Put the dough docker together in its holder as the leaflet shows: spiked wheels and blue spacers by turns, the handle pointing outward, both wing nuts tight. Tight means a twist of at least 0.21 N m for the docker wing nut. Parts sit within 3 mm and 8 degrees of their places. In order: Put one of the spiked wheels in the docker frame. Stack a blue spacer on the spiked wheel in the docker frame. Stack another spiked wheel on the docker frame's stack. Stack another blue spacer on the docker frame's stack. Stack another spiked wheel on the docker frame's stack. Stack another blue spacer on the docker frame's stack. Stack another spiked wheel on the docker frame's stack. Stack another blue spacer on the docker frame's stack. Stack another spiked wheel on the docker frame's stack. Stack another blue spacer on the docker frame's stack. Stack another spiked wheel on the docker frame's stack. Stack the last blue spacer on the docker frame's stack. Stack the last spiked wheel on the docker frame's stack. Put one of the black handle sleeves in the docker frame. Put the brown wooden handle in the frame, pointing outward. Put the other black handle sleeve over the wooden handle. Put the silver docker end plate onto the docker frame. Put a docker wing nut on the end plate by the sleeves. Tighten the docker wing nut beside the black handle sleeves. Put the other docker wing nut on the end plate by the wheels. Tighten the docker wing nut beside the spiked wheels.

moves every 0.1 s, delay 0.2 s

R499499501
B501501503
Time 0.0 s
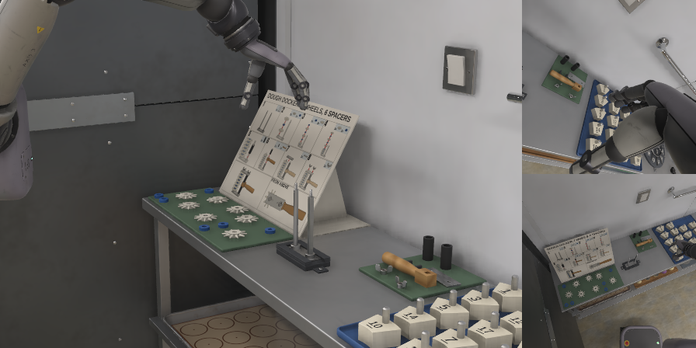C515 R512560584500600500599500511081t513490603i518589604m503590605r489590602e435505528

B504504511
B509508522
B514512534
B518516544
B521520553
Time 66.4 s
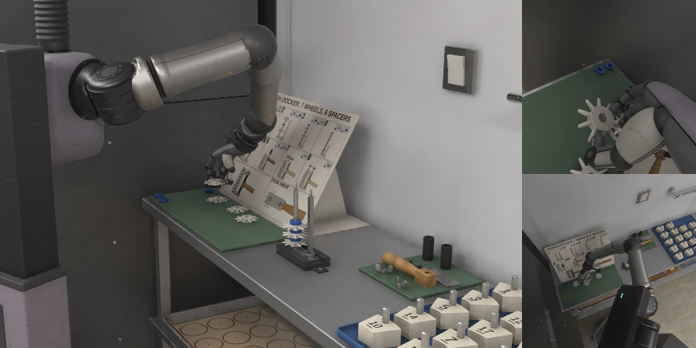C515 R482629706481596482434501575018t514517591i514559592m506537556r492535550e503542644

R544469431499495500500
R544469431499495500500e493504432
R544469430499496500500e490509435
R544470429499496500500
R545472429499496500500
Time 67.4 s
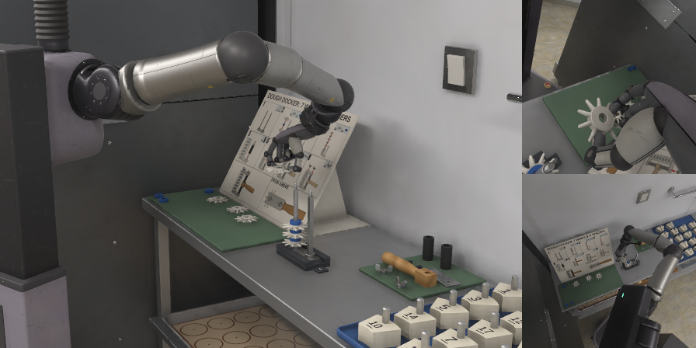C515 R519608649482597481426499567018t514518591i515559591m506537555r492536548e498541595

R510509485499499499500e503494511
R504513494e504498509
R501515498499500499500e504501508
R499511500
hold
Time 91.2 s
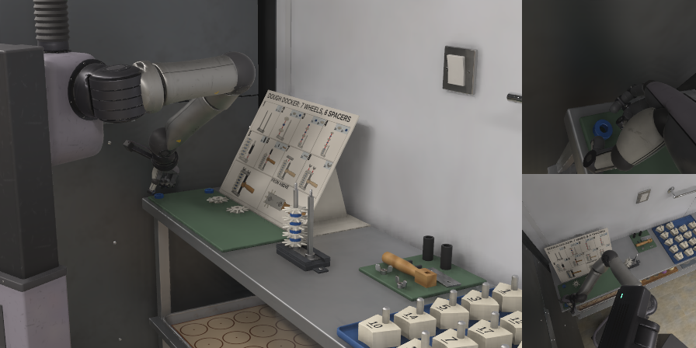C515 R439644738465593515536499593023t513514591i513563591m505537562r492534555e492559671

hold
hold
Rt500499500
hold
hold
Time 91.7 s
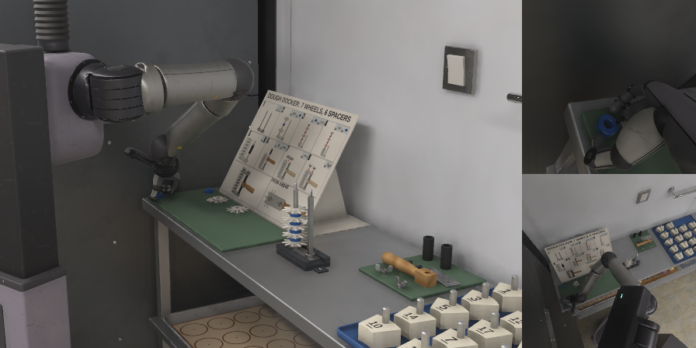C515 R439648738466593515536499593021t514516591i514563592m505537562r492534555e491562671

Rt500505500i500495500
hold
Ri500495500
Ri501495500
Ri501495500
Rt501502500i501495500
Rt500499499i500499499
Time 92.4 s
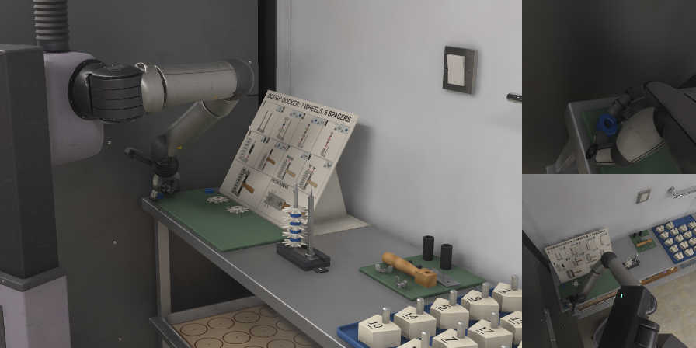C515 R439648738466593515536499593013t514521591i514556592m505537562r492534555e491562671

Rt500502499i500498499m500500499r500500499
Rt500504498i500496498m500500497r500500497
hold
Rt501504499i501494498m500500497
Rt500504499m500500497r500500498
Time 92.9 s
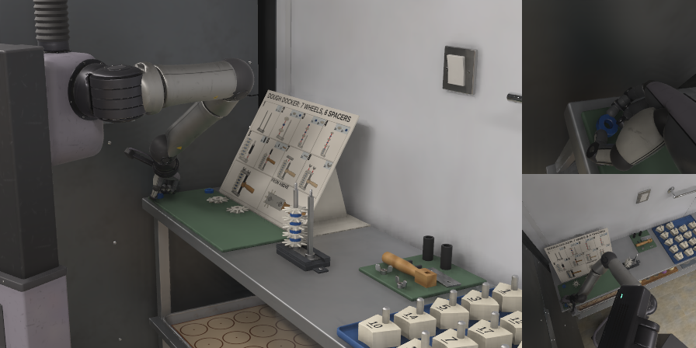C515 R439648738466593515536499593011t514522590i515554592m505537560r492534553e491562671

Rr500500498
Rm500500497r500500498
hold
Rm500500498r500500498
R500498499m500500498
R503490495500498500500
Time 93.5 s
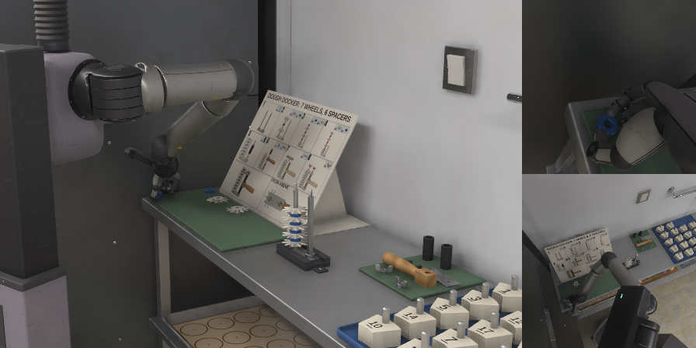C515 R439648738466593515536499593011t514522591i515554592m505537556r492534550e491562671

R509481488500495500500m500501498r500501498
R523475473500489500500
R536473457500483500500
R546472445500479500500
R550472439500476500500r500501499
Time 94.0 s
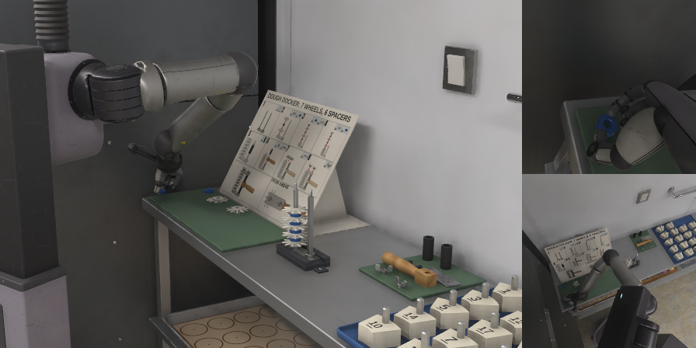C515 R442644735465593513532499595011t514522591i515554592m505538553r492535548e494557667

R550472437500475500500
R550472436499475501500
R550471437499475501500
R551471437499475500500e492464445
R551471437499475500500e488468451
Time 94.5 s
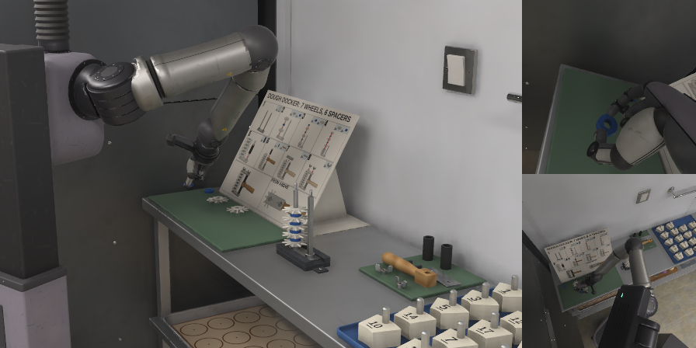C515 R463632711463593502500498600011t514522591i515554592m505538553r492536546e503541640

R552472437499474500500e488477456
R552472436499474500500e488483460
R553472436499474500500
R553472436498475499500
R552472436498475499500
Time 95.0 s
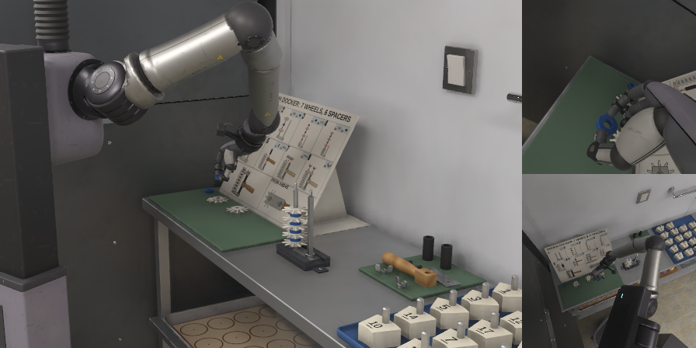C515 R482622688464593491469497595011t514522591i515554592m505538553r492536546e500529618

R552472436498474499500
R553474436498474500500
R553480435498474500500
R551488437499476500500
R542495447499480500500
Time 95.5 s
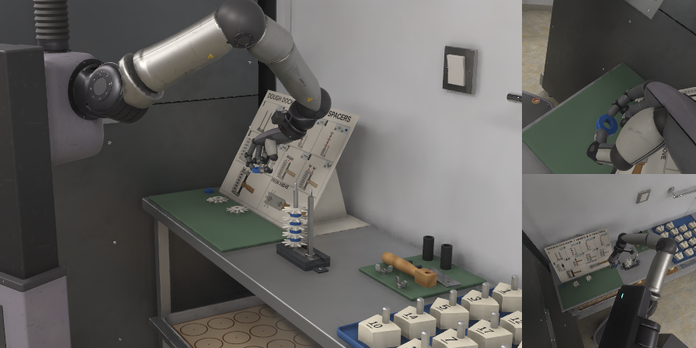C515 R506610659471593478435498576011t514522591i515554592m505538553r492536546e497528608

R532501460499484500500
R519506476
R510510488
R503513496
R501515499499499499500
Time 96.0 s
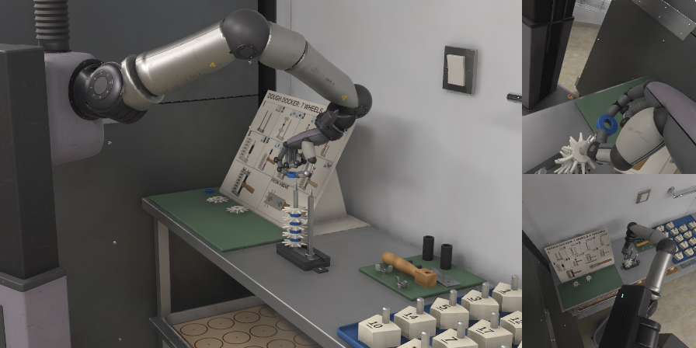C515 R522608639478593471417498556011t514522591i515554592m505538553r492536546e499533607

R500511500
hold
hold
hold
hold
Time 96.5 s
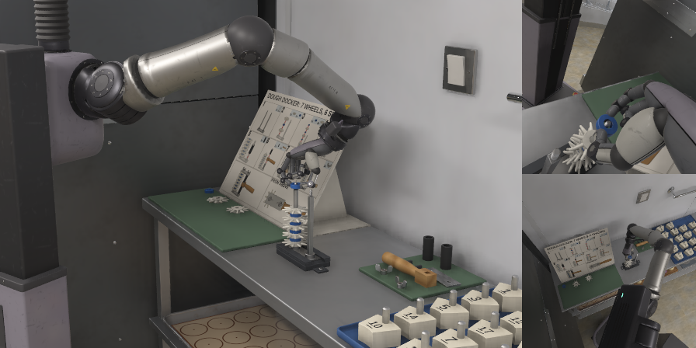C515 R524613638479593469416499555011t514522591i515554592m505538553r492536546e501535608

R499501500
R498502500
R498506500501500500500
R498510500
R499518500
R500523501
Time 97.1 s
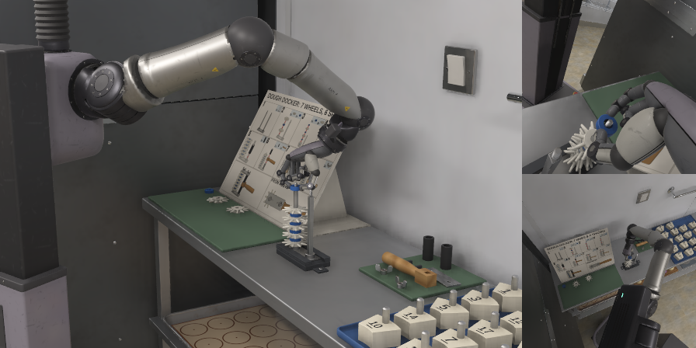C515 R523615638479593470416499555011t514522591i515554592m505538553r492536546e501536608

R499522501
R499517501
R499510500
hold
hold
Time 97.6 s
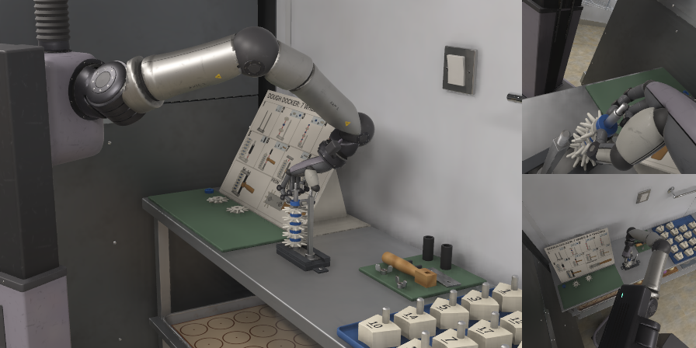C515 R523622638479593470416498555011t514522591i515554592m505538553r492536546e503540609

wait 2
Rt500502499i501497499
R499498500t500499500i500499500
R499497500t500498500i500502500
R500496502t499497500i499503500
R503489507t499496500i499504499
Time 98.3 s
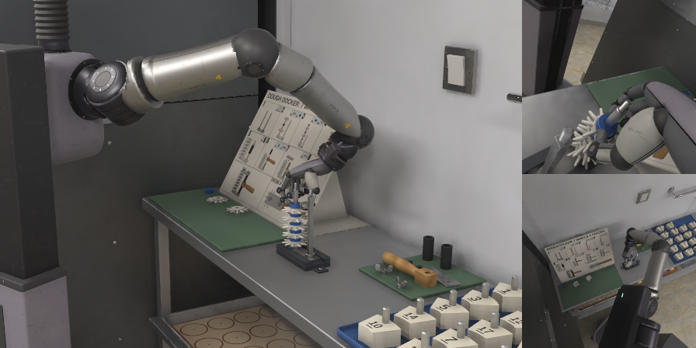C515 R523623638479593470416498555012t514522591i515555592m505538553r492536546e503541609

R505482516500501500500t499492501i499508499m500499502r500499502
R497479535500504499500t499490501i499512500m500499506r500498505
R486483554500507499500t499492500i499510500m500498506r500498505
R473492568501510498500m500499506r500499505
R465502574501512498500m500500504r500500504
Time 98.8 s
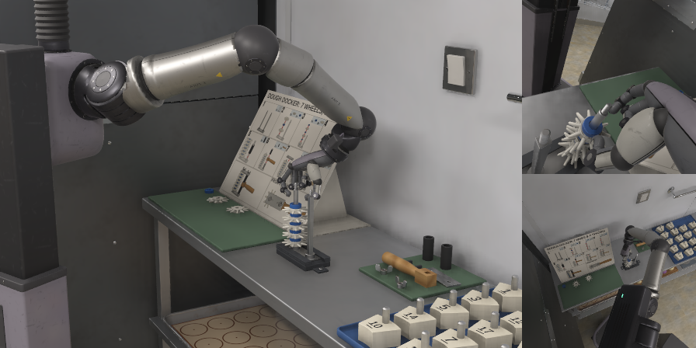C515 R525619642479593471417499556024t513514592i513563592m505537555r492535548e503539612

R460512575502514498500m500501503r500500503
R459519575502514498500r500500502
R458522574502514498500
R459523574502514498500r500500501
R458524574502514498500
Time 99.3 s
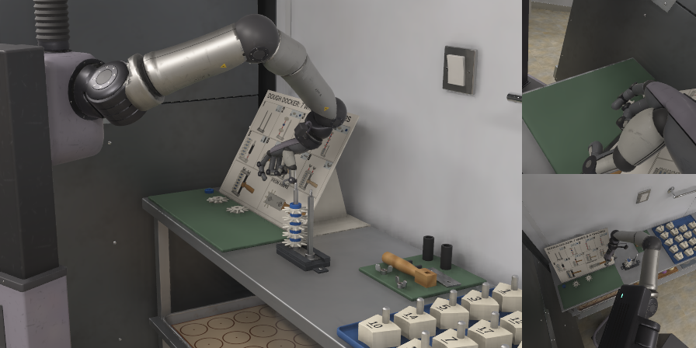C515 R512620671477594475427500568031t512509591i513569592m505537562r492534555e503536623

R458524575502514497500
R458524575502514497500
R458524575502514497500
R459524573502514498500
R461525570502514498500
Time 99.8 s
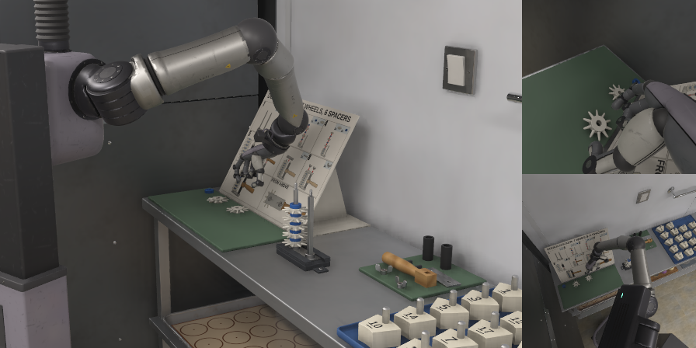C515 R495630702476595481441501581031t512509591i513569592m505537562r492534555e502539642

R469526555502511498500
R478526537
R488519519
R495510508501502499500
hold
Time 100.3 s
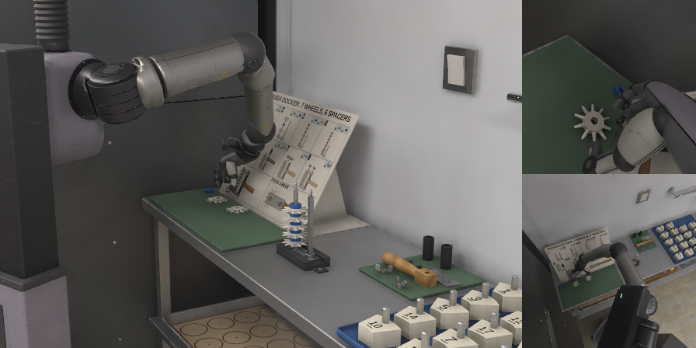C515 R481640727475596486455502589031t512509591i513569592m505537562r492534555e497548661

hold
hold
R499504499500501500500
R500509498500502500500
R500513498
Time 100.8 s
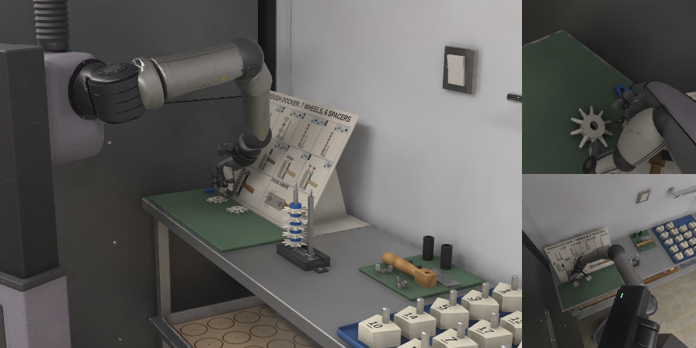C515 R480643730476596487456501590031t512509591i513569592m505537562r492534555e496550663

R500513499
R499510500
R499505500
hold
hold
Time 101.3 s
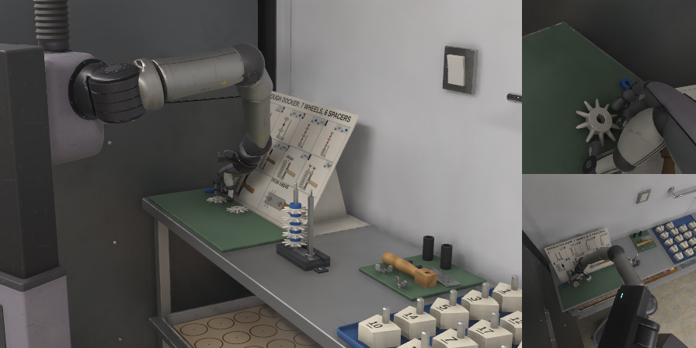C515 R480648729475596487458501591031t512509591i513569592m505537562r492534555e496553663

Rt501503500i500496500
Rt501504500
Ri500495500
Rt501505500i501495500
Ri501495500
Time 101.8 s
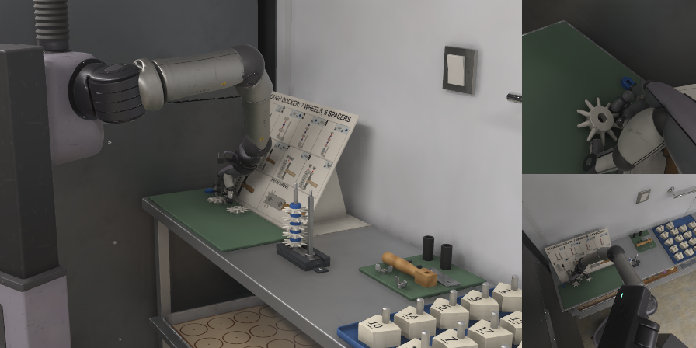C515 R480648729475596487458501591027t513512591i513566592m505537562r492534555e496554663

Rt501504500i501495500
Ri500495500
Rt499499499i500499499
Rt499501499i500497499m500500498r500500498
Rm500500497
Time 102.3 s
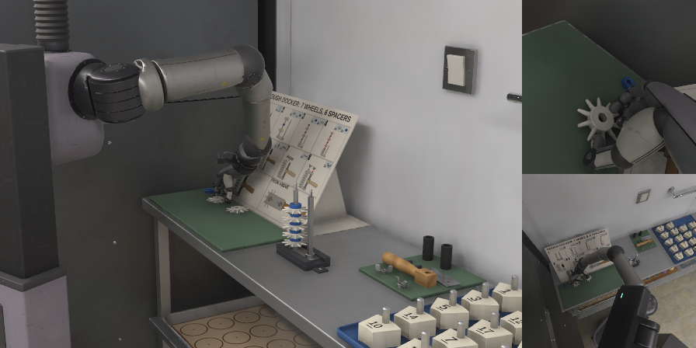C515 R480648729475596487458501591020t514516591i514560592m505537562r492534555e497554663

Rt500503499r500500497
Rt501503500i501497500m500500497
Rr500500498
Ri500496499m500500497r500500498
Rt500503499i500496499r500501498
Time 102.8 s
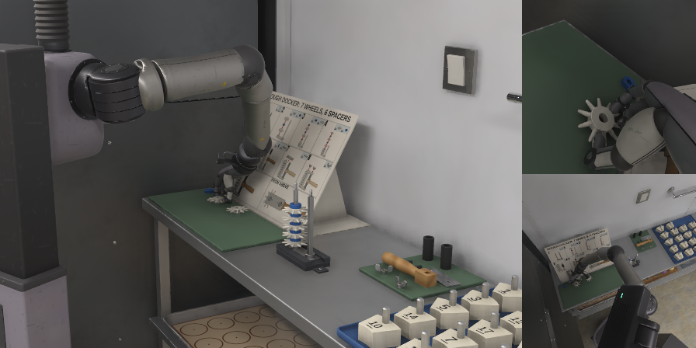C515 R480648729475596487458501591019t514516590i514560591m505537558r492534552e497554663

hold
Rt500503499i501495499r500501499
R499494498
R500484494
R503471482500498500500r500500499
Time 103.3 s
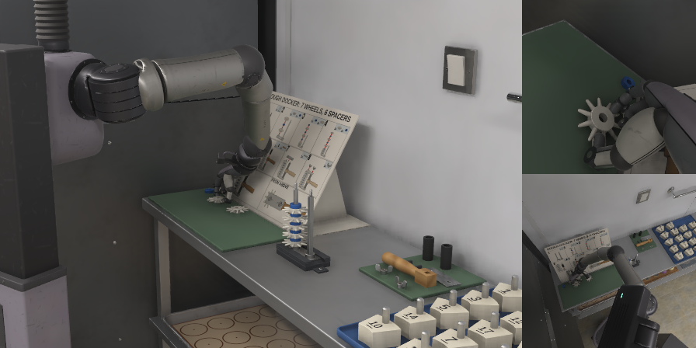C515 R480648729475596487458501591018t514517591i514559592m505537556r492535550e497554663

R506461464500495500500m500500499
R508454448500493500500t500503499e508454457
R509451438500492500500i501495498e506452447
R509449435500492500500r500501499
R508449434500492500500m500501499
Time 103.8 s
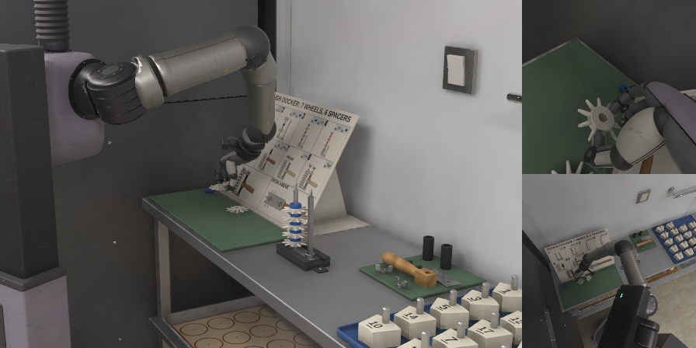C515 R483635717476596486454501589018t514518591i514559592m505537555r492535549e499543654

R509449434500491500500
R509449434499491500500
R514454433499491501500
R522461432499490501500
R532473432499490501500
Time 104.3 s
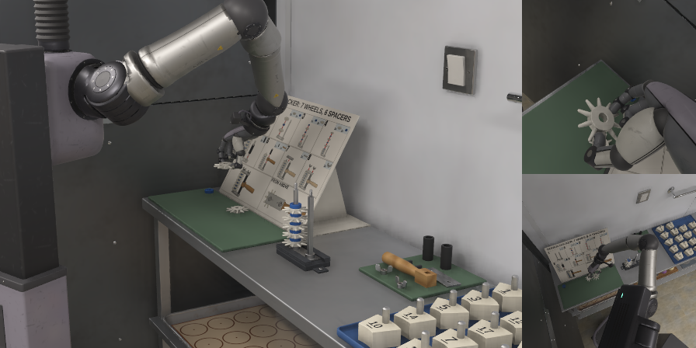C515 R487615690479597485444500583018t514518591i515559592m505538554r492536548e498525628

R543485434499490500500e492501461
R550495436499490500500e497506474
R554500437499490500500e499502493
R555502439499490500500e502501506
R555503440499490500500e506503513
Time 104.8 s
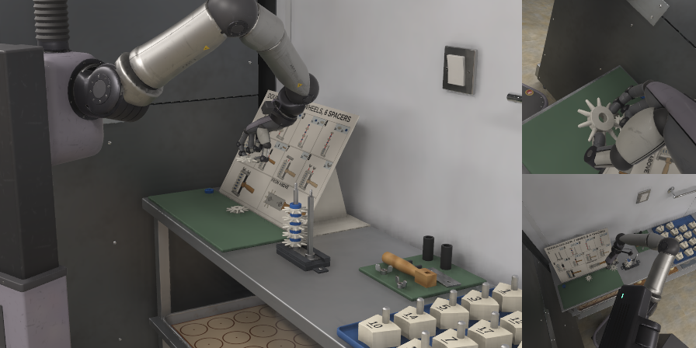C515 R503606663480596483433500575018t514518591i515559591m505538554r492536548e493522608

R548503448499491500500e509509510
R538504459499493499500e510512505
R524506473
R513508486
R505511494
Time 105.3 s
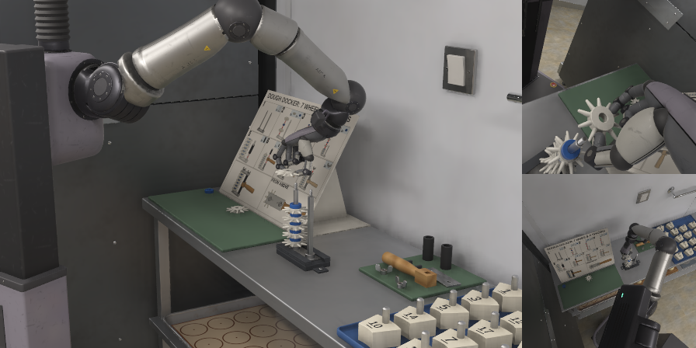C515 R523608642482596480425499566018t514518591i515559591m505538554r492536548e496525609

R501514498
R500513500
R499509500
hold
R499501500500500500500
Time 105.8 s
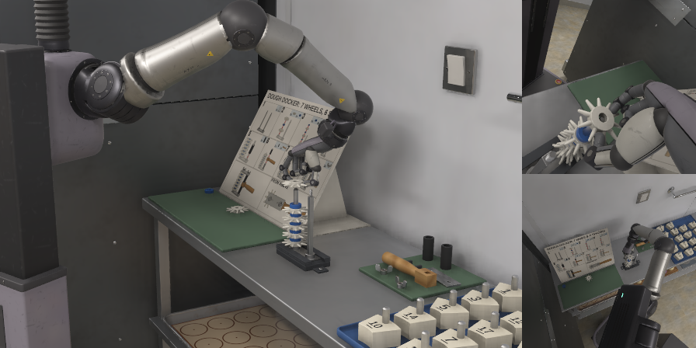C515 R525613639483596480424500565018t514518591i515559591m505538554r492536548e498529610

hold
hold
R499502501
R499507501
R499514501
R499519500
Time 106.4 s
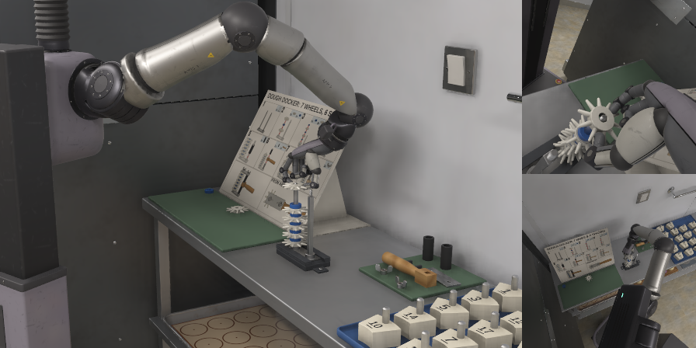C515 R525614639483596480424500565018t514518591i515559591m505538554r492536548e498529610

R500518500
R499515500
R499509501
hold
R499501500
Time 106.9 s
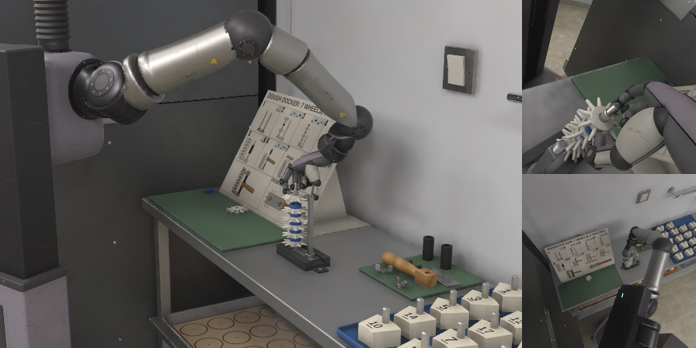C515 R525621639482596479424500565018t514518591i515559591m505538554r492536548e500533610

hold
hold
Rt500501499i500497499
R499498500t499500500i500499500
Rt500498500i500501500
R499496501t500497500i500503500
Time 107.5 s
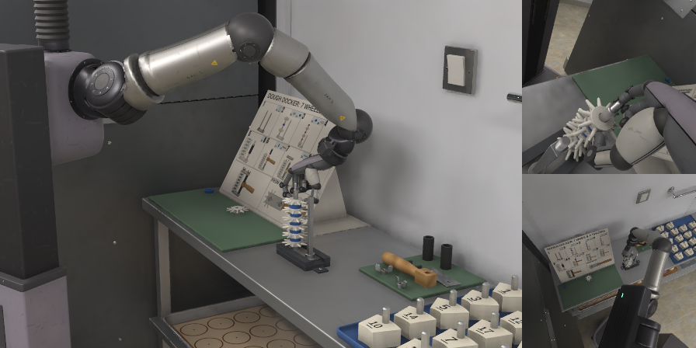C515 R525622639483596480424500565018t514518591i515559591m505538554r492536548e501534610

R502489504t500496500i500504499
R504482511i500503500
R503480527500501500500t500497500i500502500
R497485545500503501500t499500500i500502500m500499502r500499502
R485496560499505501500i499501500m500499504r500499504
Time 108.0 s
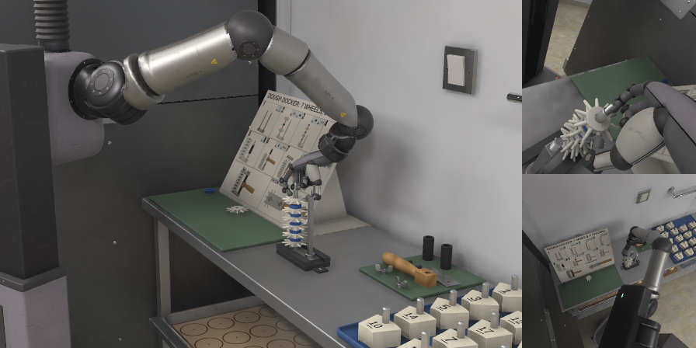C515 R526619640483596479424500565024t514514591i514563591m505538554r492536548e500533611

R472506568499506501500m500499506r500499505
R463513571499506501500m500500505r500499504
R459516572499507502500m500500504r500499503
R458517572499507502500r500499502
R458518573499508502500e499507546
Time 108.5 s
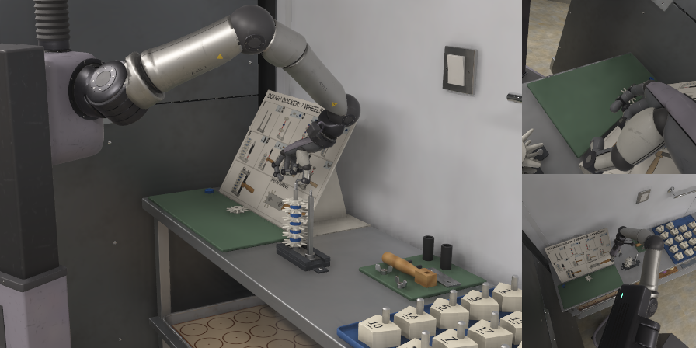C515 R520618663480596479428500570024t513514591i513565591m505537560r492535553e501531622

R458518573500508502500m500500501r500500501e496508548
R458518573500508502500
R457517572500508502500
R458517572500508502500
R458517572500508502500
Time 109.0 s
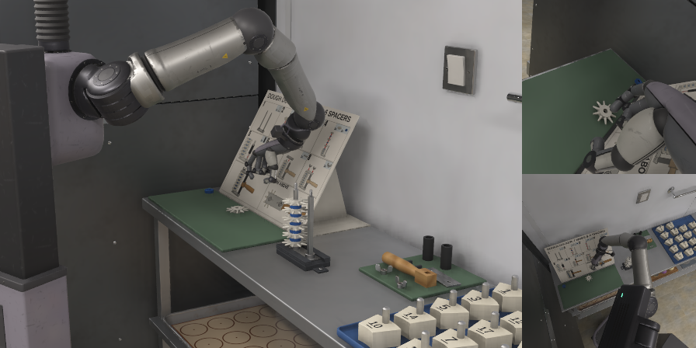C515 R503625693475595479436500577024t513514591i513565591m505537562r492534555e500534641

R458518573500507502500
R458518573500507501500
R458518573500508501500
R458518571500508501500
R460518567500508502500
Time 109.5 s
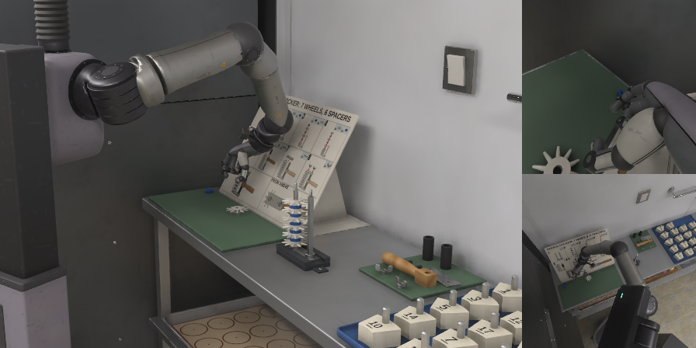C515 R486632722471594481444499583024t513514591i513565591m505537562r492534555e495543662

R469520553
R479521536500504501500
R489516519
hold
hold
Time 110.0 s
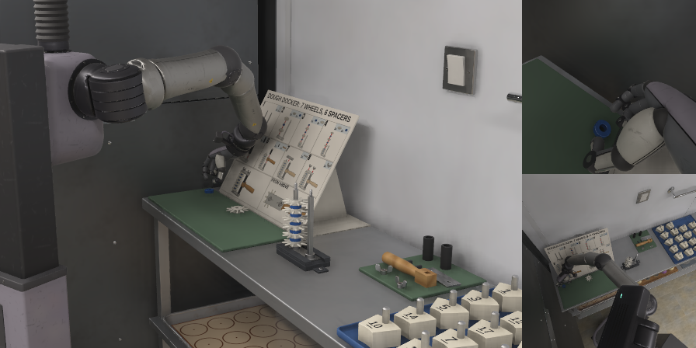C515 R471641747467593482451499587024t513514591i513565591m505537562r492534555e483557678

hold
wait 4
R500499499
hold
hold
hold
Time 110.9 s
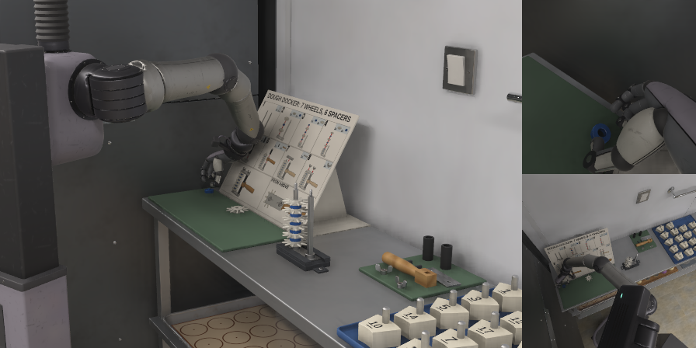C515 R471643749466593483452499588024t513514591i513565591m505537562r492534555e482560680

R500505499t500501500
R501510499t500503499i500497499m500500499r500500499
R500514499t500502500i500498500m499500500r500500501
R500513500t500502500i500498500m500500499r500500499
R499509500m500500501r500500501
Ri500498500m501500500r500500499
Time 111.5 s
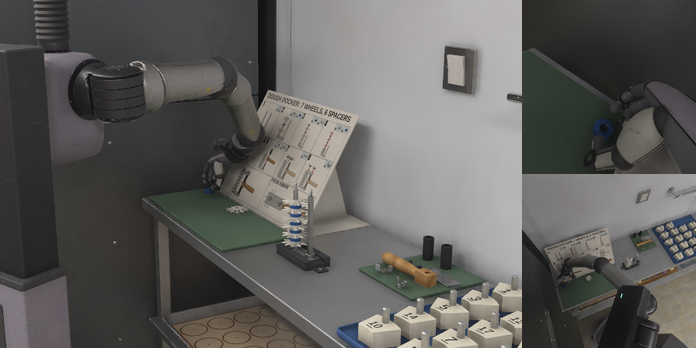C515 R471645749466593483452499588022t513516590i514563591m505537562r492534555e482562680

Ri500501500r500500501
Ri500501500
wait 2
Rt501505500i500495500
hold
Ri501495500
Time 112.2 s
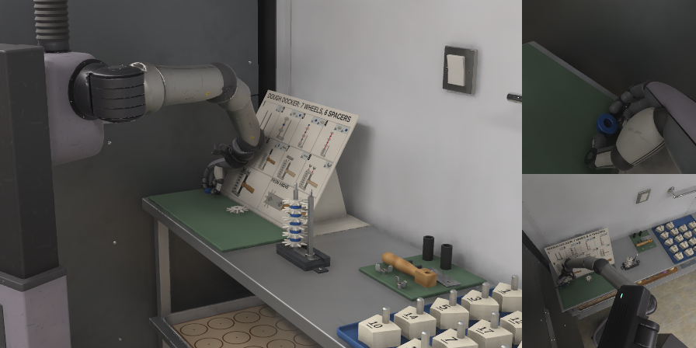C515 R471648749466593483452499588021t513517591i514563591m506537562r492534556e481565680

Ri501495500
Ri500495500
Rt500501500i500495500
Rt500499499i500499499r500500499
Rt500502498i500498498m500500498r500500498
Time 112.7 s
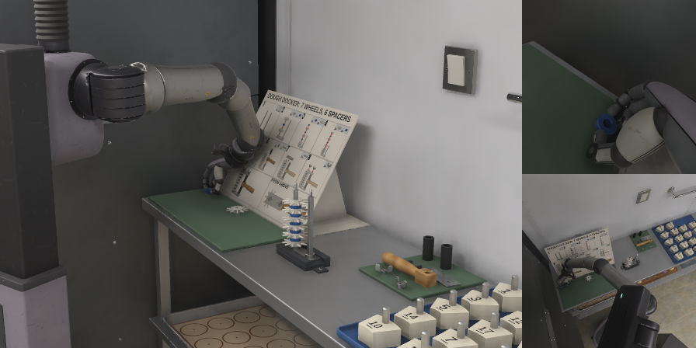C515 R471648749466593483452499588012t514521591i515556592m506537562r492534556e482565680

Rt500504498i500497498m500500497r500500497
Rt501505499i501496499
Rm500500497r500500498
Ri501495499r500500498
Rt500504499m500500497r500500498
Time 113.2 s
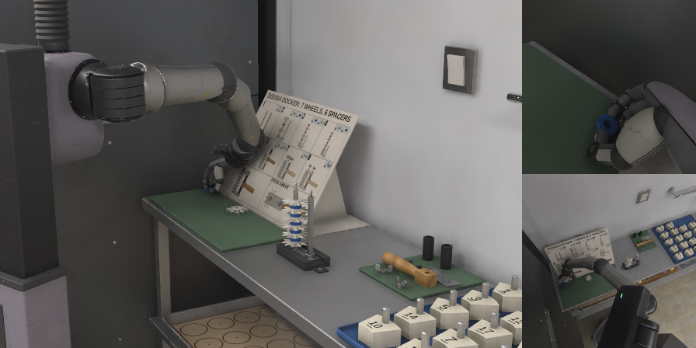C515 R471648749466593483452499588011t514522590i515555591m506537559r492534553e482565680

Ri501494498r500500498
hold
Rm500500498r500500498
R499497499
R500487499
R501472497500499500500m500501498r500501498
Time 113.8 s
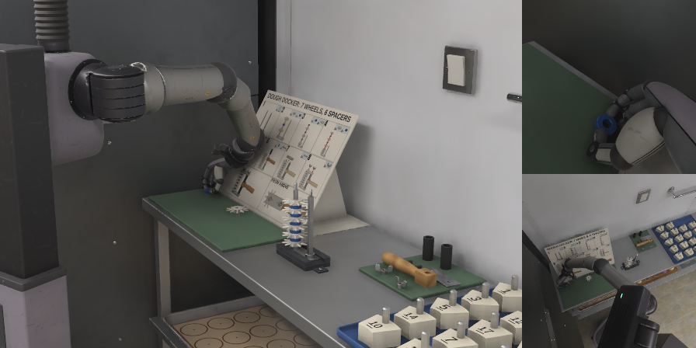C515 R471648749466593483452499588011t514522591i515554592m506537556r492534550e482565680

R502451493500497500500
R504433488500496500500e506442486
R505421484500495500500e504435481
R507418481500495500500r500501499
R513424470500493500500
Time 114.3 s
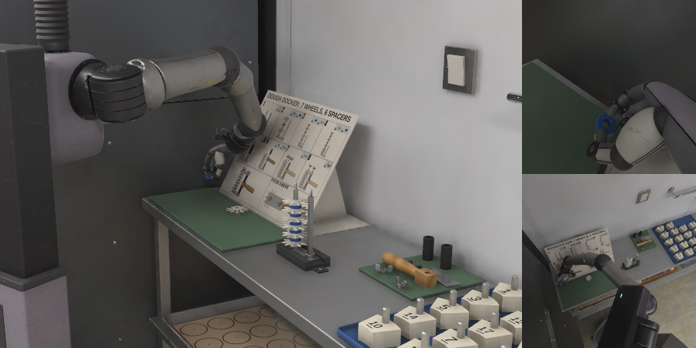C515 R472635747467593482450499587011t514522591i515554592m506538553r492535548e484553678

R519436457500492500500
R526456441499491500500
R531476429499491500500
R534490423499491500500
R536497421499491500500e518486449
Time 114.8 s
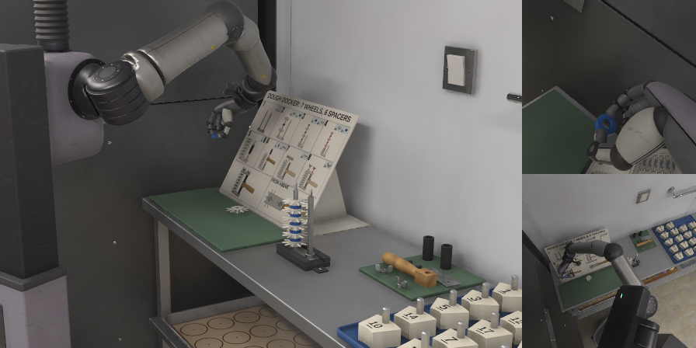C515 R479607734469593480442499582011t514522591i515554592m506538553r492536547e487530664

R536499420499491500500e515490450
R535500420499490500500
R535500420499490500500
R535500420499490500500
R536500420499491500500
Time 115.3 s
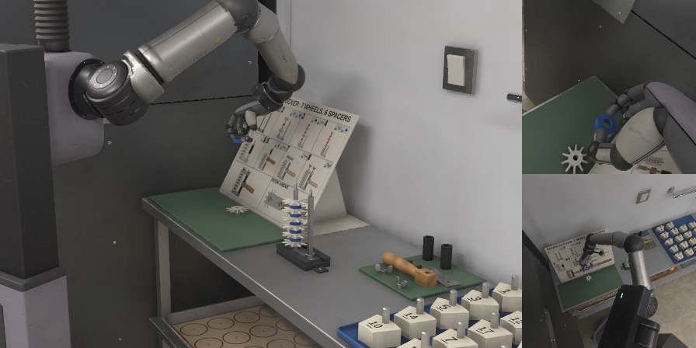C515 R494604702472593476433499574011t514522591i515554592m506538553r492536547e494524643

R536500420499491500500
R536501420499491500500
R536502420499490500500e502507465
R536505421499490500500
R534507425499491500500
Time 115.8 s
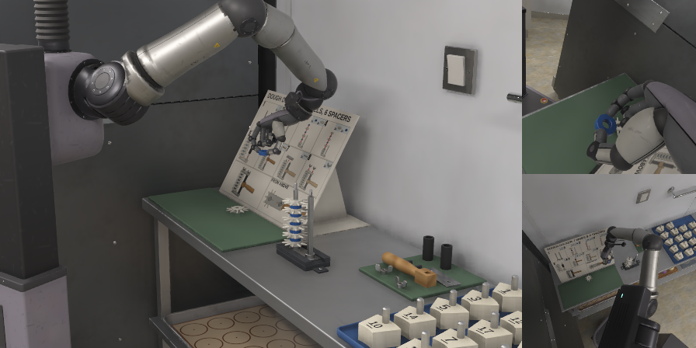C515 R509604669475593473424499565011t514522591i515554592m506538553r492536547e497524623

R528509437498493500500
R521510453498495500500
R512511471
R506513486499498499500
R502515495
